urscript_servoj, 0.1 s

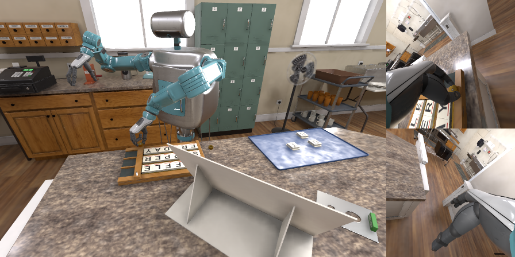R joints 68 72 -29 125 76 -97 42, 420 -343 314, 0 0 -100, 100 0 0, 96, tips 15 -12 123, 21 106 124, 4 106 125. L joints 99 19 -121 121 37 -68 107, 408 30 54, 0 1 -100, -97 25 0, 7, tips 17 -31 124, 17 -63 125, 6 -43 69. Torso joints 368. Base. Camera 864 675 542, -72 -51 -48, -57 82 -1
servoj([1.1785, 1.2643, -0.5086, 2.1834, 1.3213, -1.6937, 0.7391]) # right
rq_move(0) # right
set_thumb([0.015, -0.012, 0.123]) # right
set_index([0.021, 0.106, 0.124]) # right
set_middle([0.004, 0.106, 0.125]) # right
servoj([1.7238, 0.3249, -2.1134, 2.1076, 0.6456, -1.1955, 1.8660]) # left
rq_move(236) # left
set_thumb([0.017, -0.031, 0.124]) # left
set_index([0.017, -0.063, 0.125]) # left
set_middle([0.006, -0.043, 0.069]) # left
set_torso([0.368])
set_base([0.000, 0.000, 0.0000])

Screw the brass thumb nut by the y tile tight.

servoj([1.1810, 1.2610, -0.5098, 2.1814, 1.3196, -1.6965, 0.7383]) # right
servoj([1.8157, 0.4168, -2.2210, 2.0817, 0.6109, -0.7602, 1.4967]) # left
rq_move(255) # left
set_thumb([0.016, -0.050, 0.117]) # left
set_index([0.018, -0.046, 0.119]) # left
set_middle([0.007, -0.043, 0.066]) # left
set_base([0.000, 0.000, 0.0001])
